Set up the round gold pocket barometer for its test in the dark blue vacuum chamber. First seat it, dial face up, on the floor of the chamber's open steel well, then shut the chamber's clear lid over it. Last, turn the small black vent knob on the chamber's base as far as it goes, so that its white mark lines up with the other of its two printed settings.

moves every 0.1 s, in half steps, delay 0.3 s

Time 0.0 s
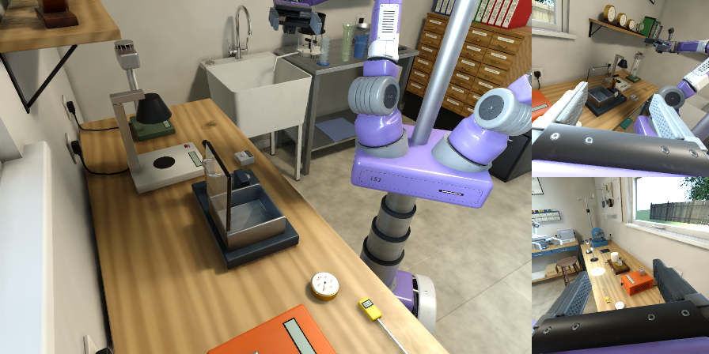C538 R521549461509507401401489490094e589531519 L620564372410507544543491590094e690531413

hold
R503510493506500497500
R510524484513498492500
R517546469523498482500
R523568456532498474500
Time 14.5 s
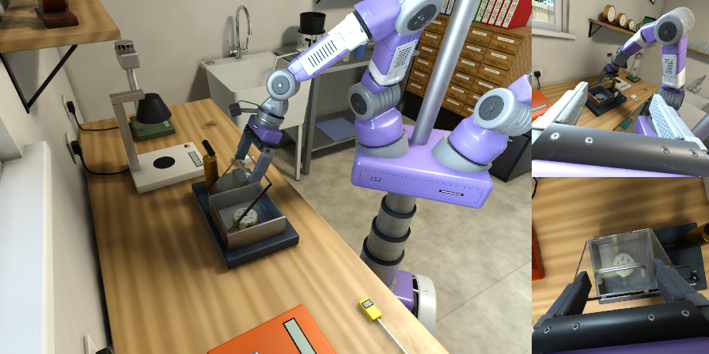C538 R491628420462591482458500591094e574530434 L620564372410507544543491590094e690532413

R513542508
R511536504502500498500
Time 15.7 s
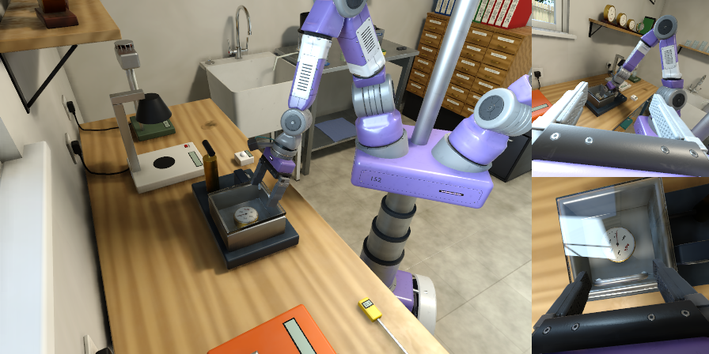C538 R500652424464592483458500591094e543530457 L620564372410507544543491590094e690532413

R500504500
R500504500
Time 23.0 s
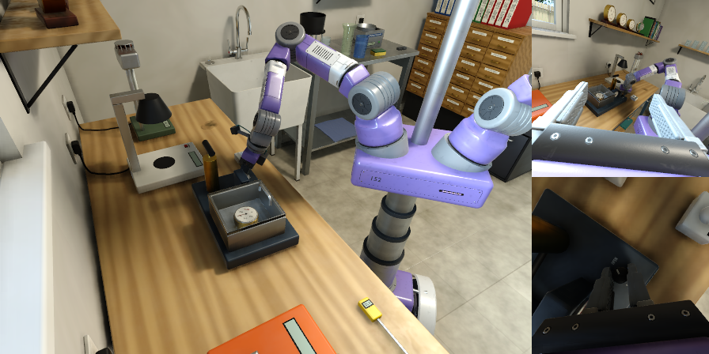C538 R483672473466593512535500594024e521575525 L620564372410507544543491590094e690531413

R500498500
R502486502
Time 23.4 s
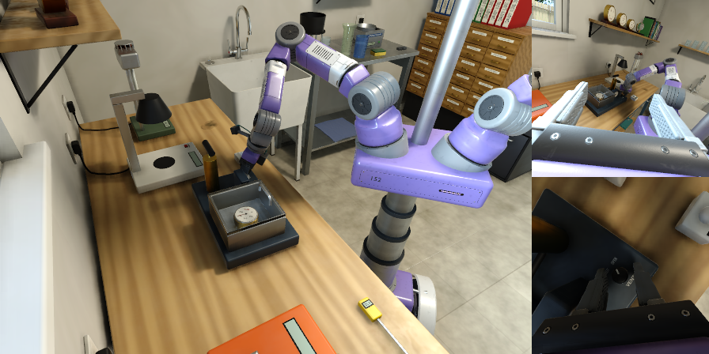C538 R483672473466593513535500594040e521575525 L620564372410507544543491590094e690531413

R517426507
R524418510
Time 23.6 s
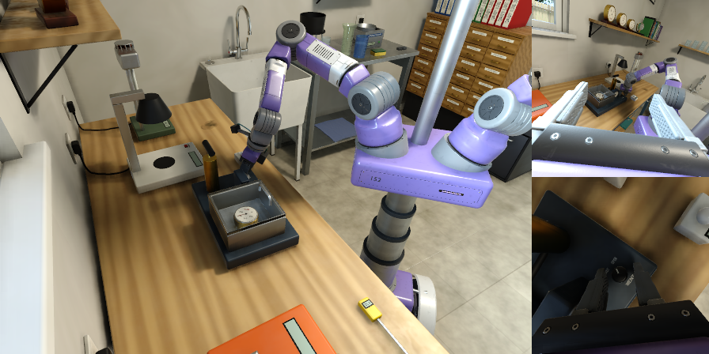C538 R483670473466593512535500594040e522574525 L620564372410507544543491590094e690532413

R526416512502500500540
R527420514503500504540
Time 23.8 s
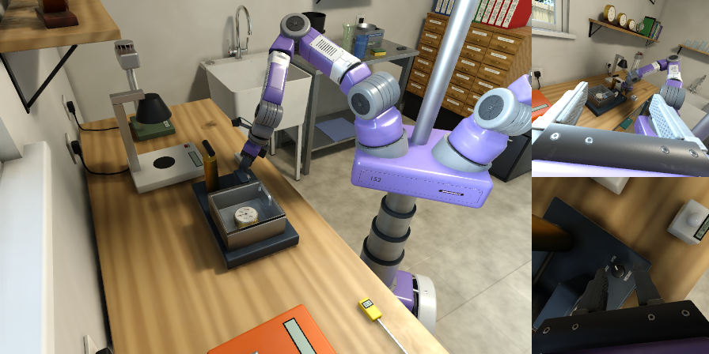C538 R485663474466593513535500594040e524569525 L620564372410507544543491590094e690532413

R525428514503500508540
R520448513503500508540
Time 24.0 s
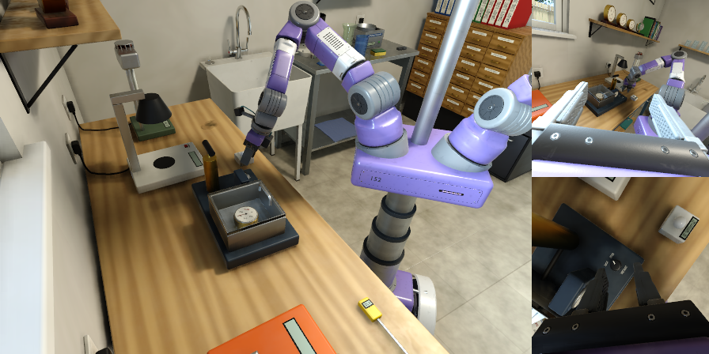C538 R487654475466593513535500594040e530560525 L620564372410507544543491590094e690531413

R512466508501500506539
R505484503501500504500
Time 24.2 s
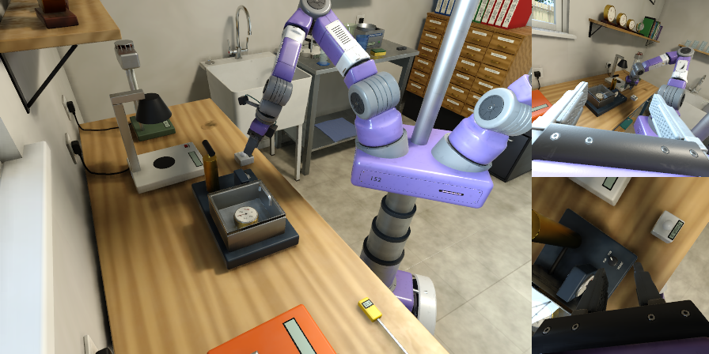C538 R490645476464592514535500594048e537553525 L620564372410507544543491590094e690531413

hold
L500500500
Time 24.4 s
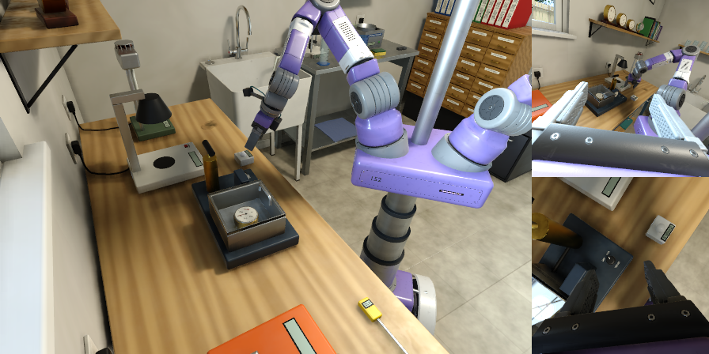C538 R492640477462591515534499594077e542548526 L620564372410507544543491590094e690531413

R500500500
hold
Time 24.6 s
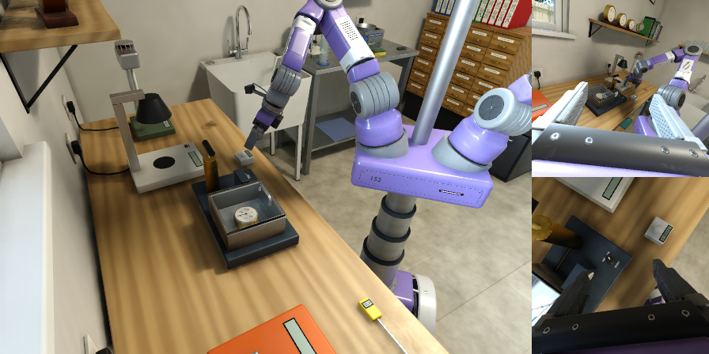C538 R493639478461591515535500594094e545547526 L620564372410507544543491590094e690532413

hold
hold
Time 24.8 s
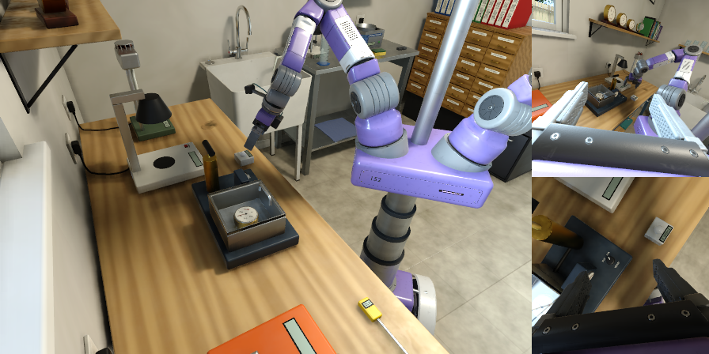C538 R493639478461591515535499594094e545547526 L620564372410507544543491590094e690531413

hold
hold
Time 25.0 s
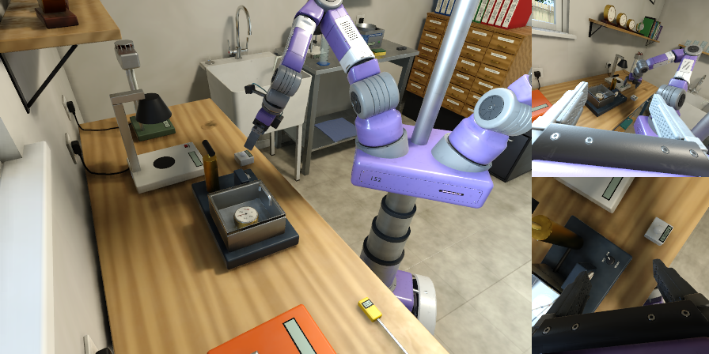C538 R493639478461591515535499594094e545547526 L620564372410507544543491590094e690531413

hold
hold
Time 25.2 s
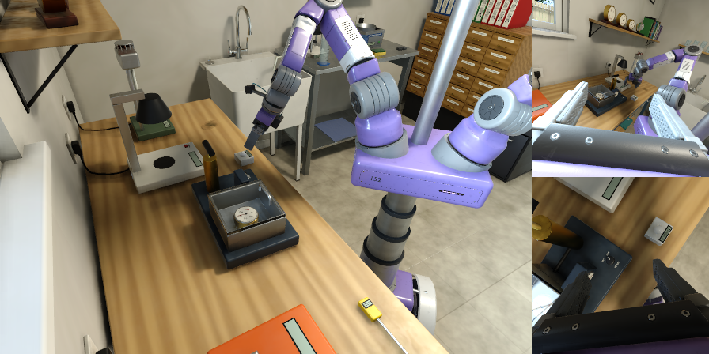C538 R493639478461591515535499594094e545547526 L620564372410507544543491590094e690531413

hold
hold
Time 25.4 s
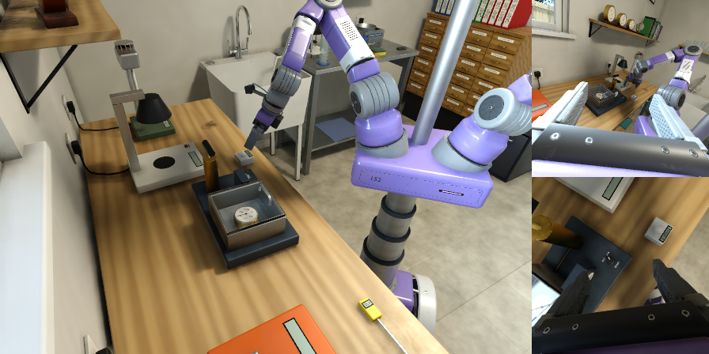C538 R493639478461591515535499594094e545547526 L620564372410507544543491590094e690531413

done
